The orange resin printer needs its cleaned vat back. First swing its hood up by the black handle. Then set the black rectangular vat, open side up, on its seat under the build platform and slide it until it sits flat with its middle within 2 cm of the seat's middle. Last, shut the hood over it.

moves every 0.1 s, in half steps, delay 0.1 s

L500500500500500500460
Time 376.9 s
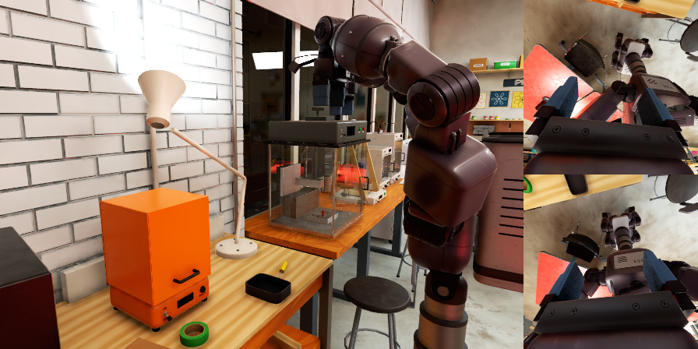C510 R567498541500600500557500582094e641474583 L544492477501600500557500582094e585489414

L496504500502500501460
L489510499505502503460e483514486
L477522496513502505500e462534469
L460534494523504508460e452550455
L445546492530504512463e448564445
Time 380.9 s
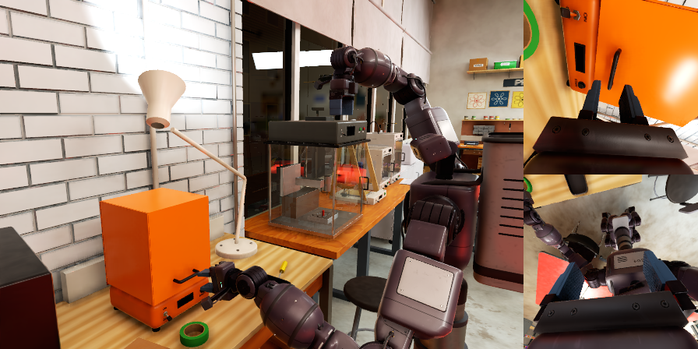C510 R567498541500600500557500582094e641474583 L456619484420524555480403513032e563636416

L478508519e484506528
L462512531e472504542
L453516538e466500545
L450514536e461492540
L457516531e467492534
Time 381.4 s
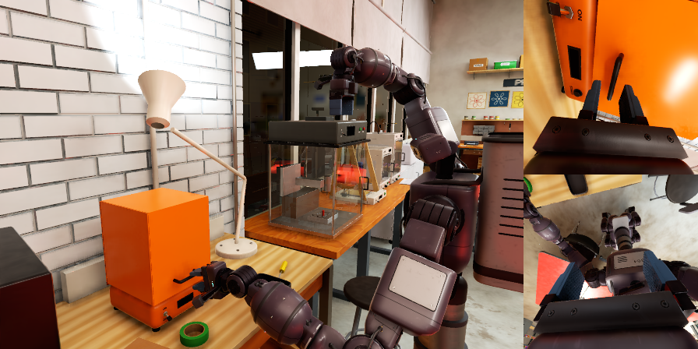C510 R567498541500600500557500582094e641474583 L448621491420524555480403513032e558636422

L469510522e476494526
L480506514e486496517
L490502506e493498508
Le497498501
hold
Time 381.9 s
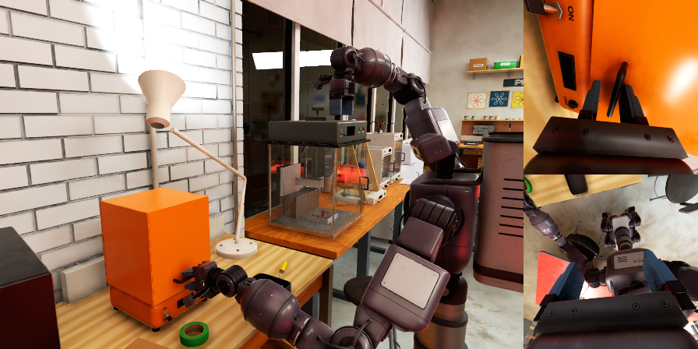C510 R567498541500600500557500582094e641474583 L442623495420525555480403514032e552634428

hold
hold
L500500500500500500468
hold
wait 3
L503510499
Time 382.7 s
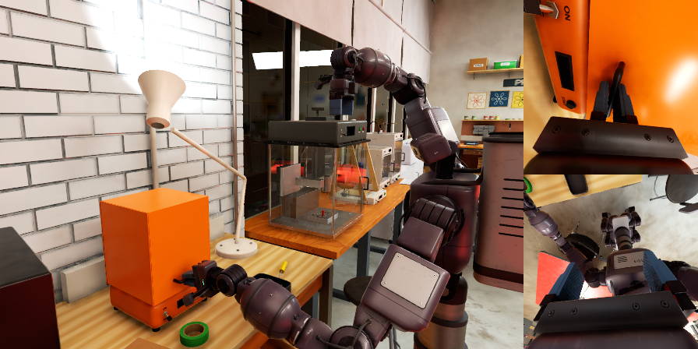C510 R567498541500600500557500582094e641474583 L442622495420524555480403513010e551634428

hold
hold
hold
L507496495
L515480490496500495500
L530454480495500493500
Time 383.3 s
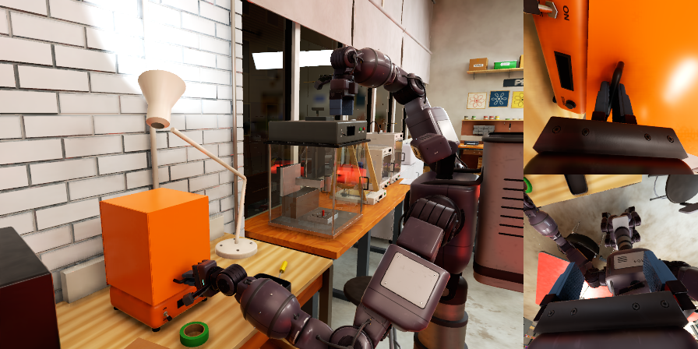C510 R567499541500600500557500582094e641474583 L442622495420524555480403513010e551634428

L543426472493500492500
L550410468493500492500
L545406473494500490500
L541402477494500490500
L537394479494500490500e470450472
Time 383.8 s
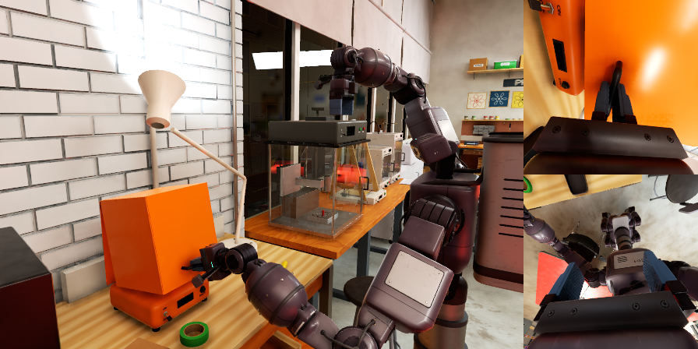C510 R567498541500600500557500582094e641474583 L451607488422535553471406520010e551628419

L532390484494500490500e462444481
L527390488494500490500e457436487
L520388493494500490500e452426491
L515386497494500490500e448420498
L509384500494500490500e446414506
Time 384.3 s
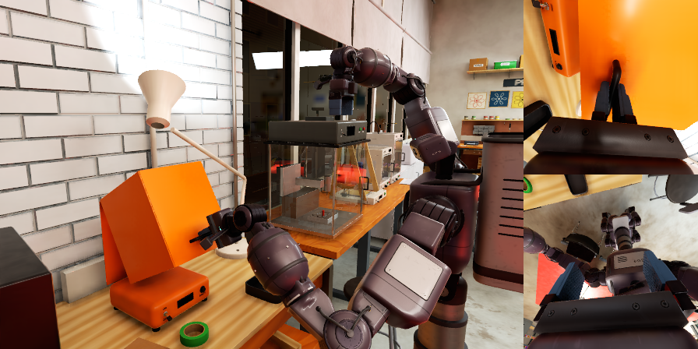C510 R567498541500600500557500582094e641474583 L458582483427547550462412527010e542613413

L503386506495500488500e445410512
L497386510495500488500e444406521
L492392514494498490500e448404528
L489402515496498491500e457414531
L488420516496498491500e464426530
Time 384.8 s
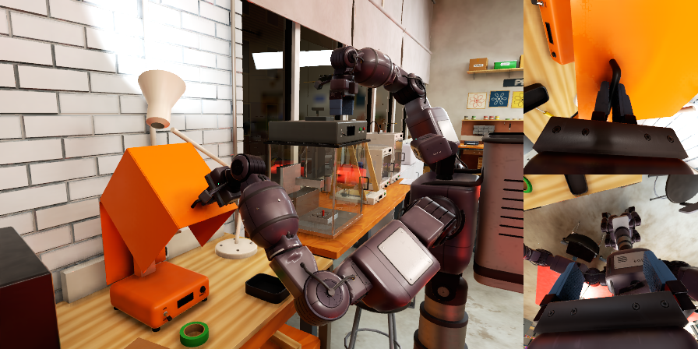C510 R567498541500600500557500582094e641474583 L459555482433558546453418533010e529591415

L490444513e476454526
L494466510
L497482510503498499500
hold
hold
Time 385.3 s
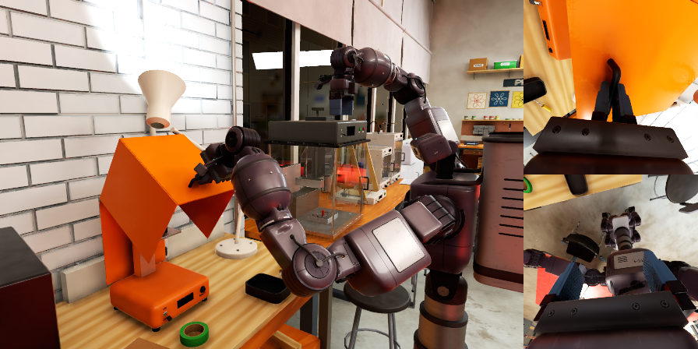C510 R567498541500600500557500582094e641474583 L457543483435562544449422536010e524580420

hold
L499498506503498499518
L500498504
L501498503
hold
L501500498
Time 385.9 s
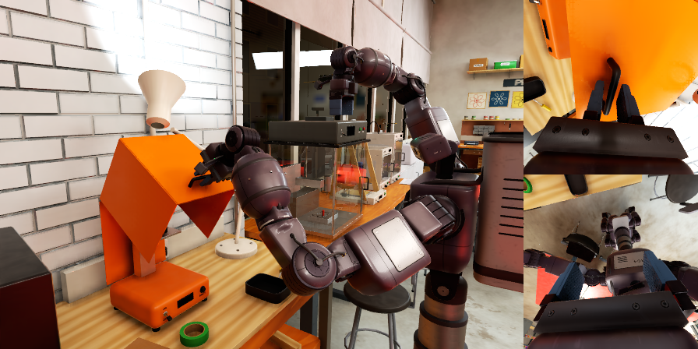C510 R567498541500600500557500582094e641473583 L457543484435562544449421535028e524579420

L501500494
L508494491
L518490489
L534494485497506498500
L548506481494514494500
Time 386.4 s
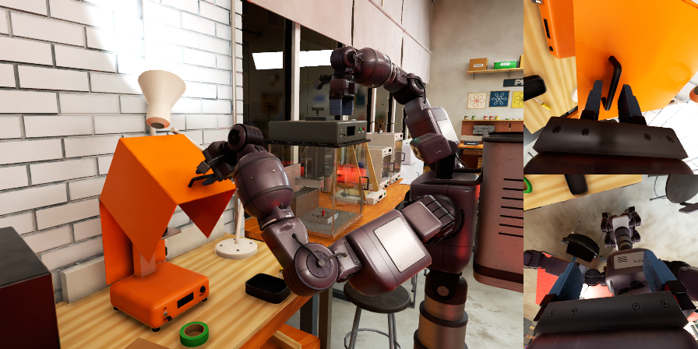C510 R567498541500600500557500582094e641474583 L460541482435562545449421535028e525579419

L561530482492522491500
L566552484489528487500e523532472
L566568493486532485500e522540478
L561574502483534486500e526528471
L554578514483536486500e528514467
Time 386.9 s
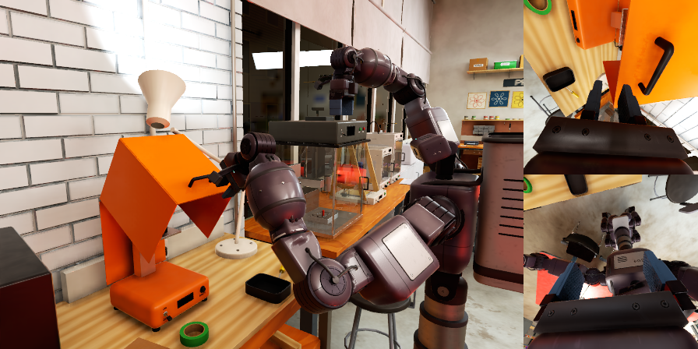C510 R567498541500600500557500582094e641474583 L475552479452571551451430552028e530585412

L547578522482536487500e520512477
L541578530482536487500
L536580534481536489500
L533578535483538490500e507502492
L533578535482536492500e505494491
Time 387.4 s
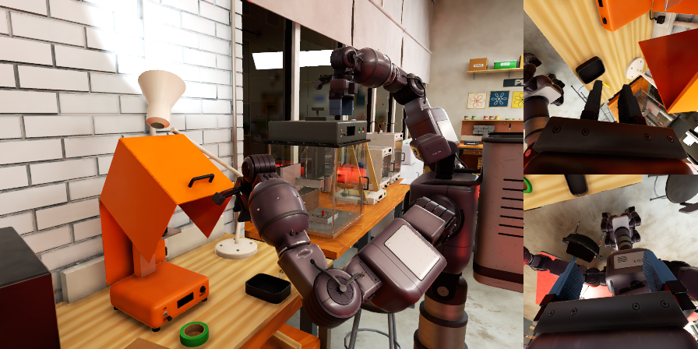C510 R567499541500600500557500582094e641474583 L486572485475583550465445576028e534589407

L530574536481536494500
L523576541480534498500
L514580545479534500500
L509580544478534502500
L509578544480536503500
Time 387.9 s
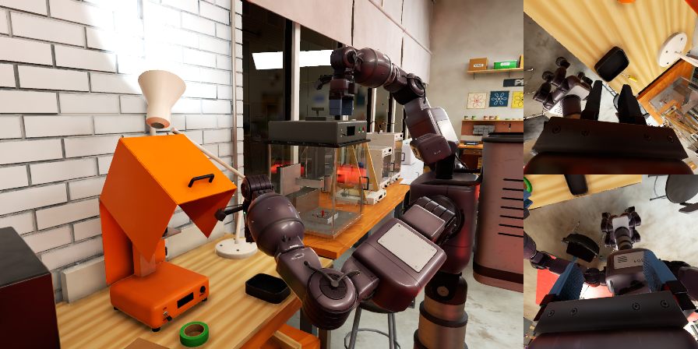C510 R567499541500600500557500582094e641474583 L492592495492592539490460591028e533590409

L509578544479536504500e483526543
L508580546479534504500
L507578545477534503500
L507578545480534503500
L507576545480534503500
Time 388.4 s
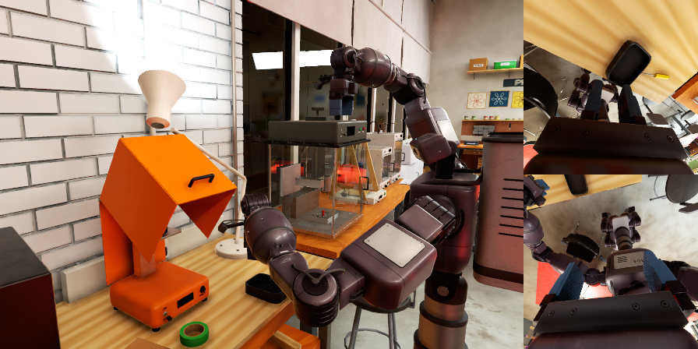C510 R567498541500600500557500582094e641474583 L494611506499597523520478595028e529596420

L507578545479534504500
L506576542479534504500
L507572541480534503500e484506548
L506564538482530504500e484498544
L504548530486522504500
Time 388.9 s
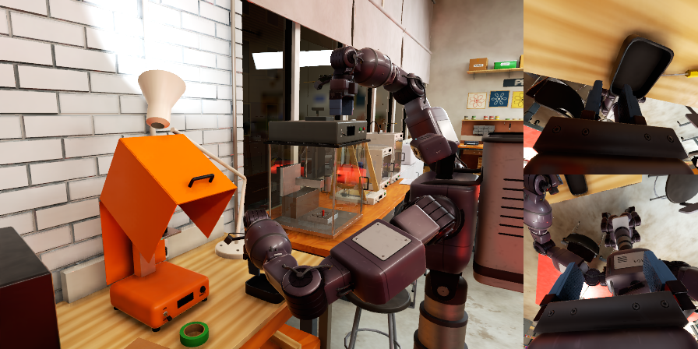C510 R567498541500600500557500582094e641474583 L496630517501600505548495587028e525600433

L504532518492514502500
L501514507
hold
hold
hold
L500512500500502500500
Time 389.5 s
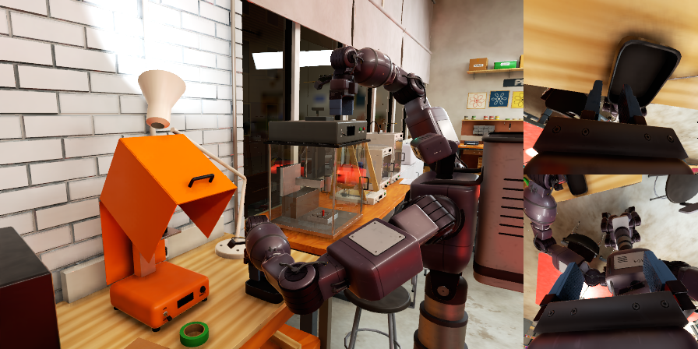C510 R567498541500600500557500582094e641473583 L497636521500600500556500583028e523600438

L500528500500504500500
L501550503500504500500
L501562503500506500500
L502564501
L500554500
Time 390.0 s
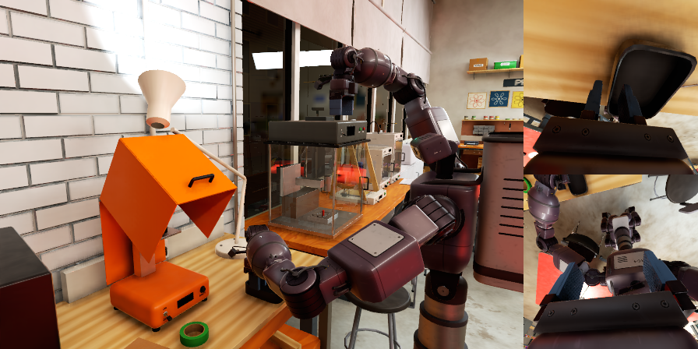C510 R567498541500600500557500582094e641474583 L497646521500600500559500581028e524603439

L500540500
L500526500
L499512502
L500504500
hold
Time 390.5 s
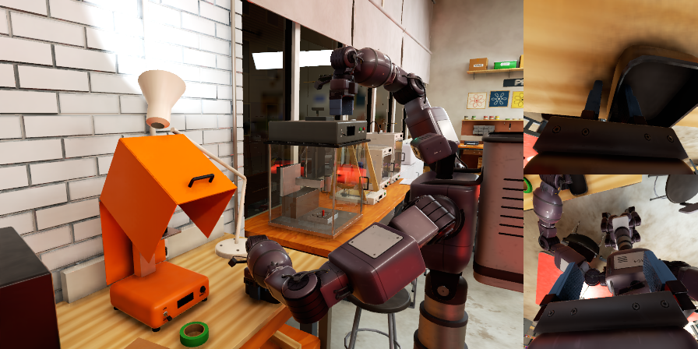C510 R567498541500600500557500582094e641473583 L497654521500600500559500581028e526607439

hold
L500500500500500500472
hold
hold
hold
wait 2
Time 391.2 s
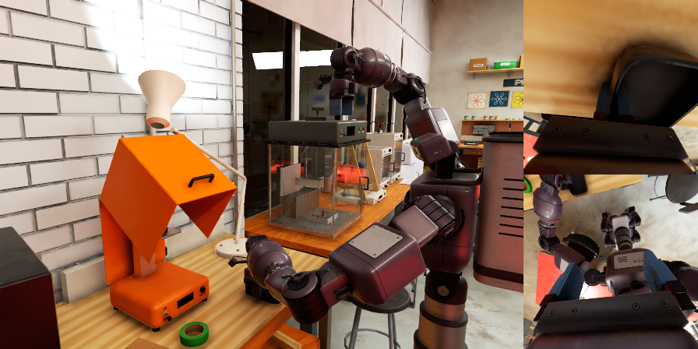C510 R567498541500600500557500582094e641473583 L497654521500600500559500581004e526607439

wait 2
L500492500
L498482499
L496462495500494500500e496490495
L494442490500484500500e493484492
L490424485501474498500e491476488
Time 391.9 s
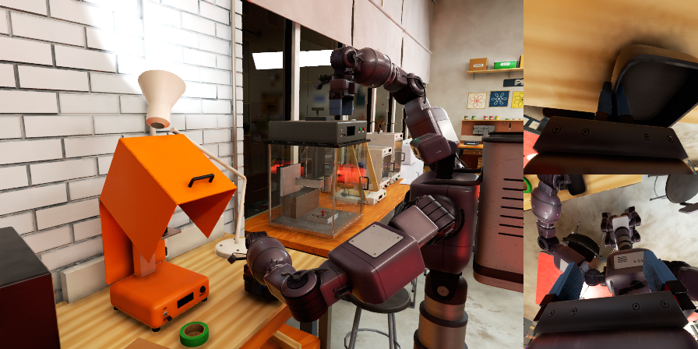C510 R567498541500600500557500582094e641474583 L496649520500600500557500582004e525605439

L486418480501466498500e491468483
L482422474501462498500e493470484
L483430472500462500500e494466478
L481446469500462500500e492456473
L476466466500462500500e496458470
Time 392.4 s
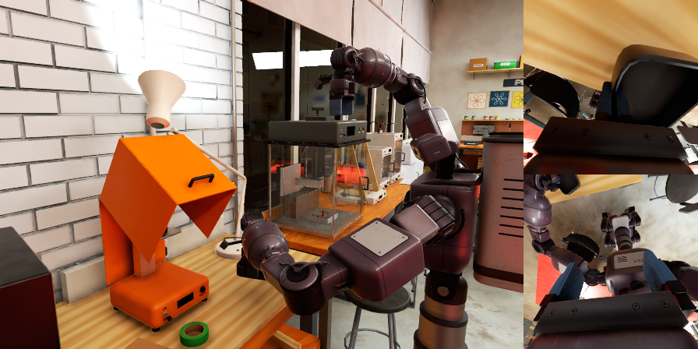C510 R567498541500600500557500582094e641474583 L492630514500600500530500595004e523598435

L472484459501462498500
L471492458503462499500
L472494457502462501500
L472494457500460500500
L472496457500462500500
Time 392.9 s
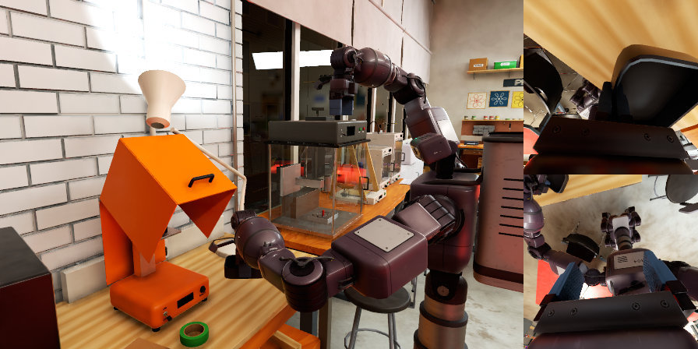C510 R567498541500600500557500582094e641473583 L486627504500600500496500600004e524592428

L470496456500462500500
L472496457500462500500
L470494456500460500500
L468494459502462501500
L462496462502462501500
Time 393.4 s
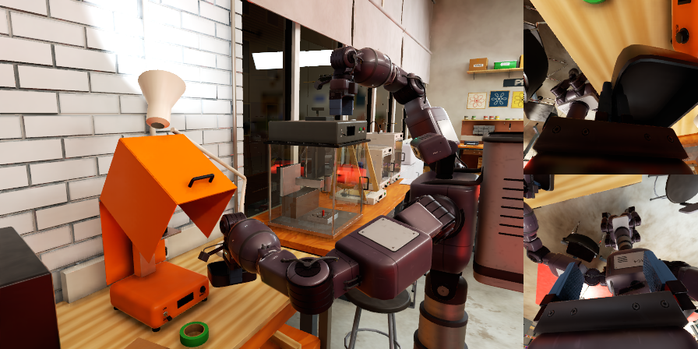C510 R567498541500600500557500582094e641473583 L478626493500600500462500593004e526590422

L450498467500462500500
L434498474500462500500
L427498482500462500500
L426498484502464501500e483504539
L436500487502470501500
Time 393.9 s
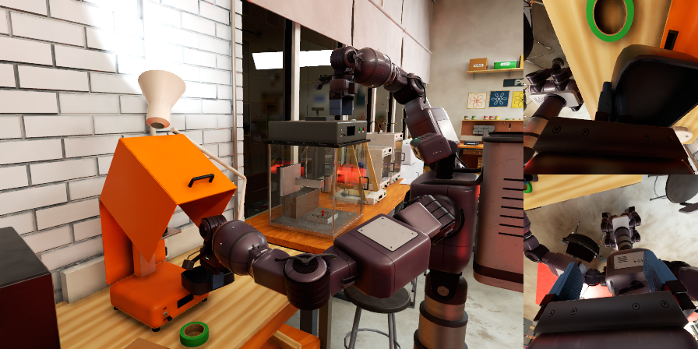C510 R567498541500600500557500582094e641473583 L463626486501600500434501575004e524588424

L453500490501478503500
L472498496499488502500
hold
hold
L500498500502500501500
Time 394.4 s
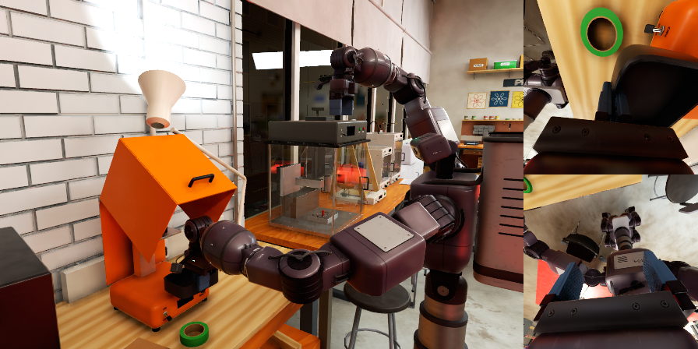C510 R567498541500600500557500582094e641473583 L455626484501600500424501565004e522588430

hold
L499500502
L490502510500496500500
L476504519500494500500
L459510532500488500500
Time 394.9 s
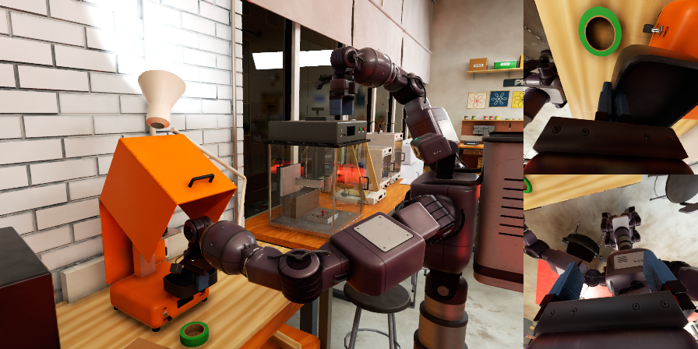C510 R567498541500600500557500582094e641473583 L453626485501600500423500564004e521588431

L448516540501486503500
L451518539501488503500
L463518529501492503500
L480516516
L490512506500498500500
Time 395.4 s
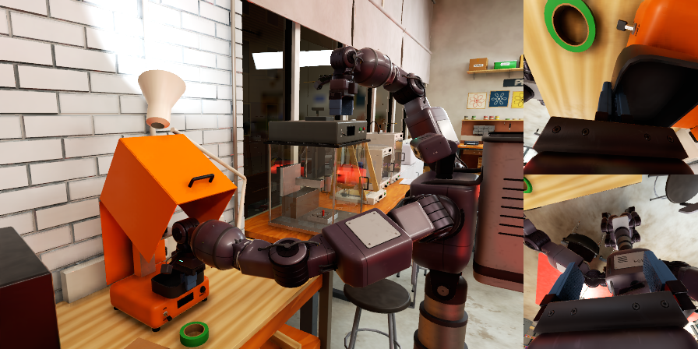C510 R567498541500600500557500582094e641473583 L443630493500600500418500557004e517588447

L496506500
hold
hold
L500502500
hold
L500504500500500500524
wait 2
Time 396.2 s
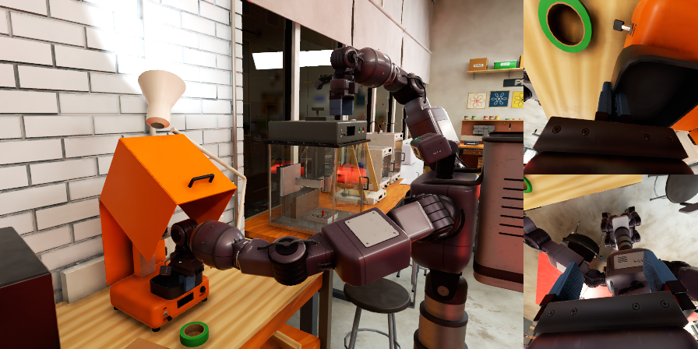C510 R567498541500600500557500582094e641473583 L442631494500600500417500556004e517588449

hold
hold
hold
L498498503503500502500
L491498508507500508500
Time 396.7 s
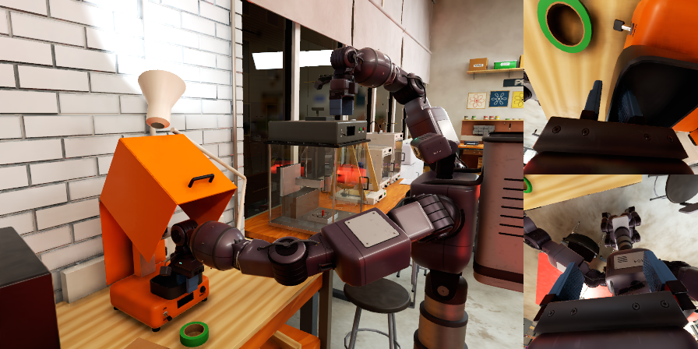C510 R567498541500600500557500582094e641473583 L442632494500600500417500556028e517588449

L480496512512500516500
L470494517516500525500
L464492523520500530500
L461494529521500532500
L459494528523500533500
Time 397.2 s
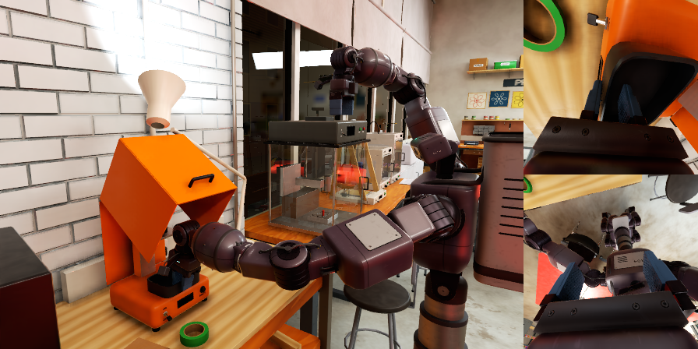C510 R567498541500600500557500582094e641473583 L436631498482598512419478555028e517589447

L460494526523500533500e509524489
L467492523520500530500
L477496517515500522500
L485496510509500512500
L493500505504500505500
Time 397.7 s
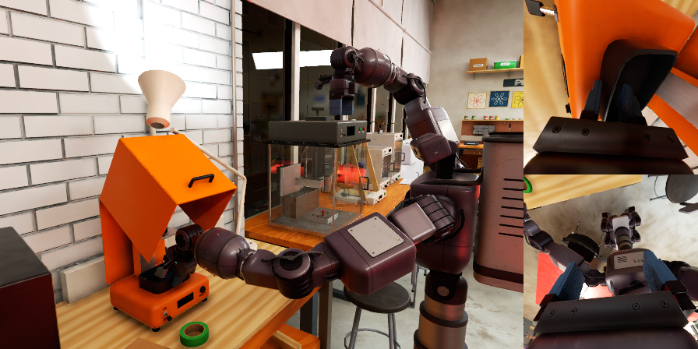C510 R567498541500600500557500582094e641474583 L428629504460587527428451549028e519594444

hold
hold
hold
L506492497
L511482492
L527466481
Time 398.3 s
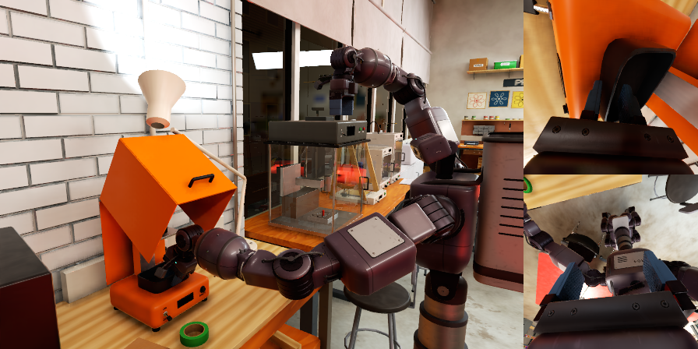C510 R567498541500600500557500582094e641474583 L428628504459587528428450549028e519594444

L544454470501500503500
L566450457503500504500
L580452448504500505500e538492393
L588452442504500505500e547486389
L592452442504500505500
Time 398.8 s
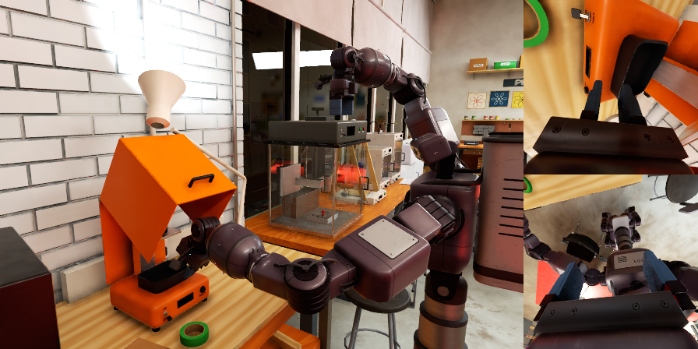C510 R567498541500600500557500582094e641474583 L442617494456585530430447548028e524592426

L587442443503500506500
L582436448503502506500
L572422453504502505500
L566414457504500505500e545436433
L558404462504500505500e540432445
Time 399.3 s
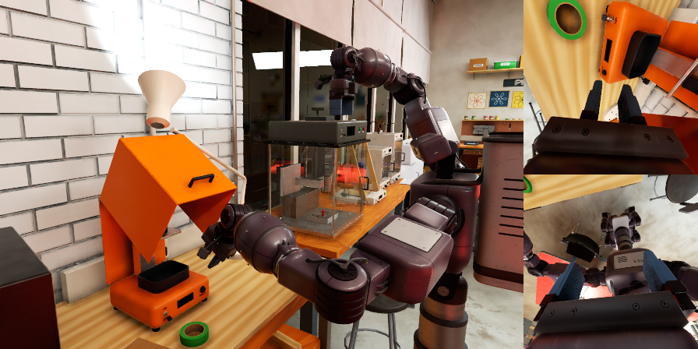C510 R567498541500600500557500582094e641474583 L462601481452581533433442546028e537581401

L554400466506500506500e541434452
L539392476505500507500e530442467
L525386484505500507500e517448482
L511384492507500508500
L501378498508500509500
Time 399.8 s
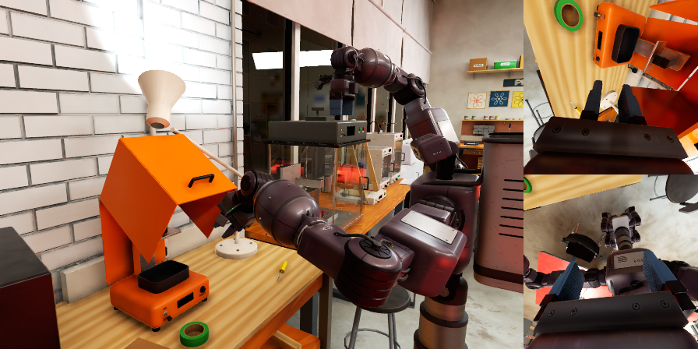C510 R567499541500600500557500582094e640474583 L472575474447577536436436543028e545566391

L491378504509500512500
L483380509508500514500
L473390515510500515500e483454522
L464402519512500516500e474472529
L459434523510500515500
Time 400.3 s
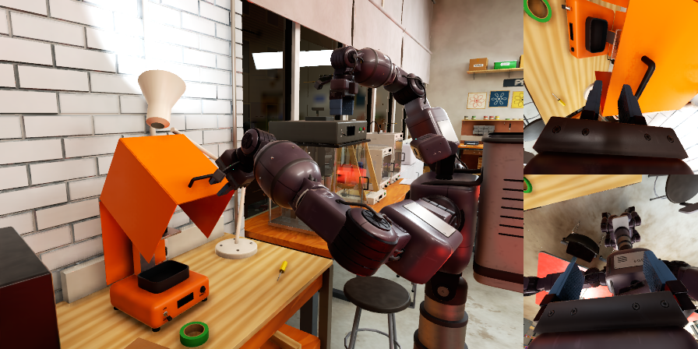C510 R567498541500600500557500582094e641474583 L468545476439567542444426537028e544553394

L458468525506500510500
L459500528
L463518525
L474524518
L483516509
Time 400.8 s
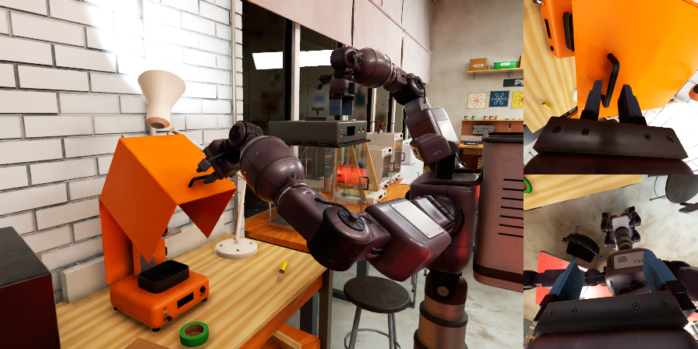C510 R567498541500600500557500582094e641474583 L459541483435562544448422535028e535555402

L493508505502500501500
hold
hold
hold
L501500498500500500472
hold
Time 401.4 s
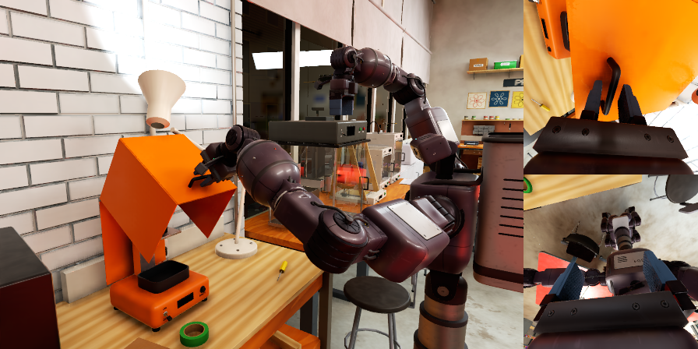C510 R567498541500600500557500582094e641474583 L457543484435562544449421534028e534557404

hold
hold
hold
hold
hold
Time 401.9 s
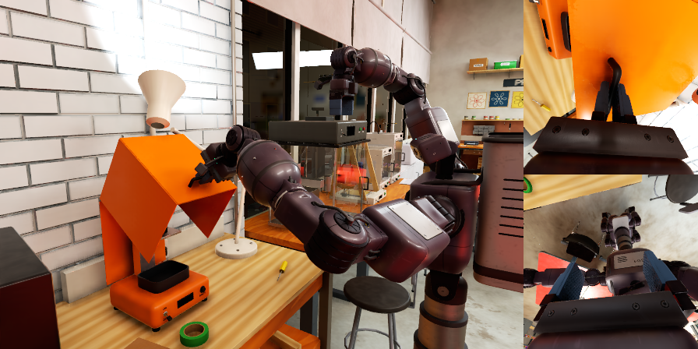C510 R567498541500600500557500582094e641474583 L457543483435562544449421535010e534557403

hold
L500506500
L503518499503498502500
L506540497504498505500
L507564495506498506500
L506586497507500508500
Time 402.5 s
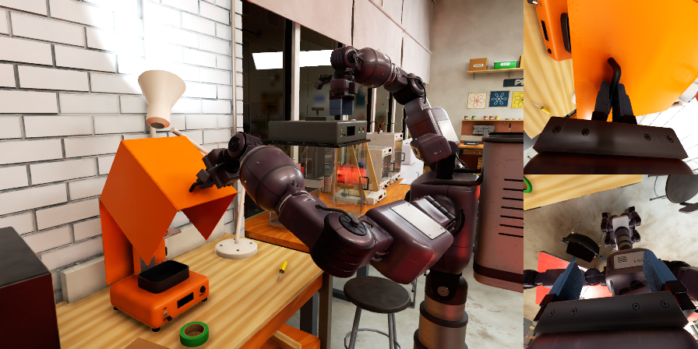C510 R567498541500600500557500582094e641474583 L458548483433559545452419534010e536558401

Re502500501 L505602498508500509500e531544465
L501610503508500509500
L494610506510500510500
L489608512510500510500
L483608513510502510500
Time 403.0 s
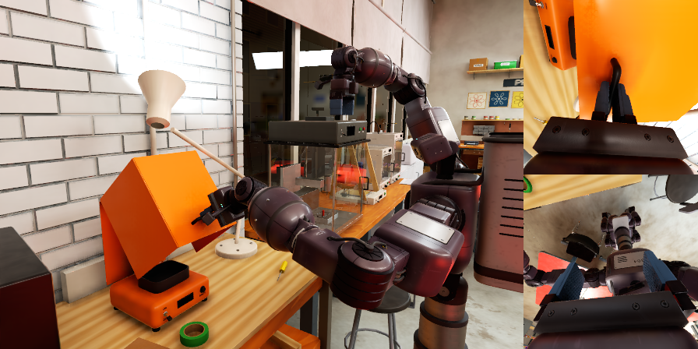C510 R568498541500600500557500582094e641474583 L459573482427549548460413528010e543568393

L479606518510502510500
L472604521510500510500
L466600524509500512500
L462598527509500512500
L458592529508500511500
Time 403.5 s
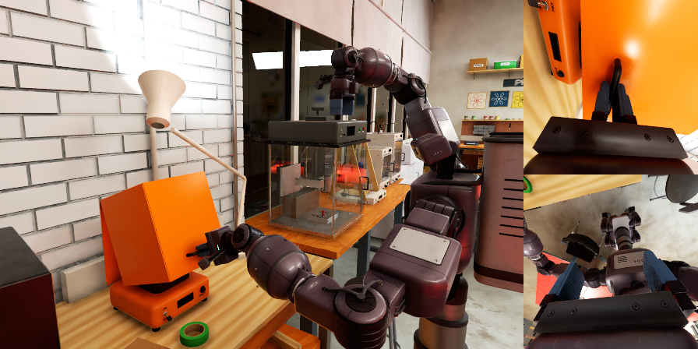C510 R568498541500600500557500582094e641474583 L454599486423537552470407521010e545593396

L453588531508500509500
L456578530507500508500
L459564528507500508500
L465550522504500505500
L473536515503500504500
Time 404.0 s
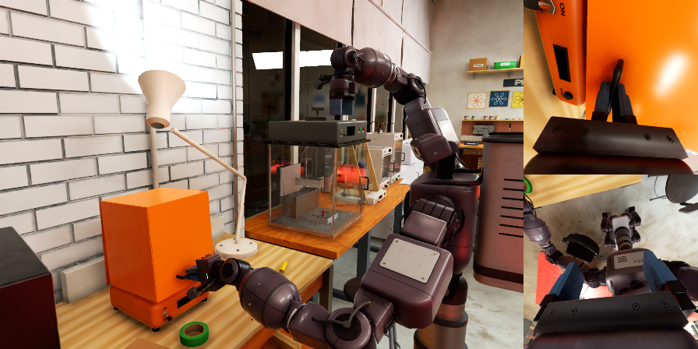C510 R567498541500600500557500582094e641474583 L444619493420526554479403514010e545613409

L480528512
L481526510500500500500
L484522507
hold
hold
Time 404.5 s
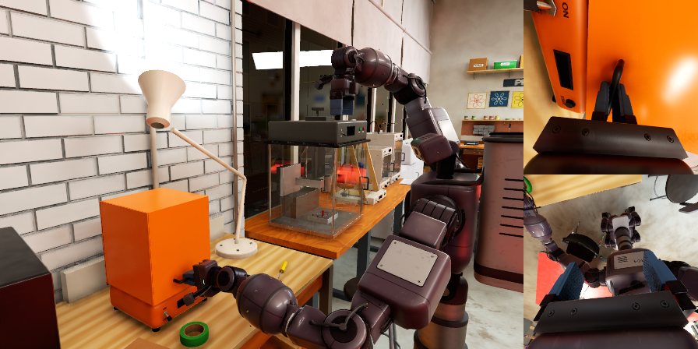C510 R568498541500600500557500582094e641474583 L442622495420523555481403513010e545617413

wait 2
L492512502499500497530
L492510502
L493508501
L495506502
L497498501498500499500
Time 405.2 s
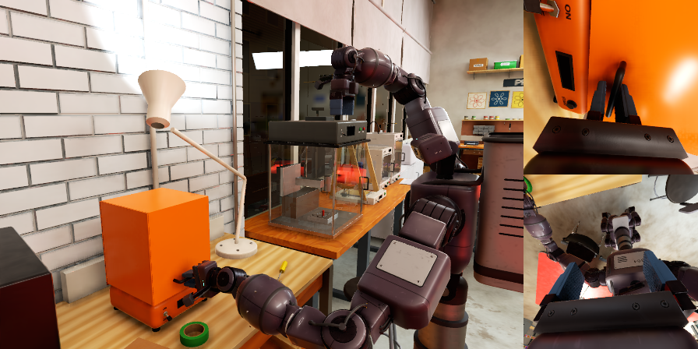C510 R567498541500600500557500582094e641474583 L441623495420524555480403513025e544617413

L505494498
L513492493
L519494487
L534490476
L552482465
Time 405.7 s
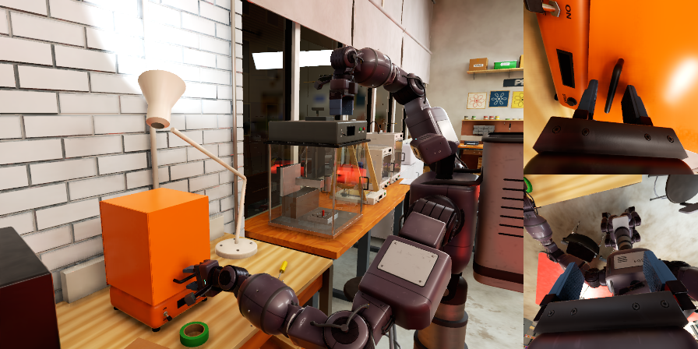C510 R567498541500600500557500582094e641474583 L444622493420524555480403514040e545616411

L567472455
L570466452
L570466452
L566466457
L552474465
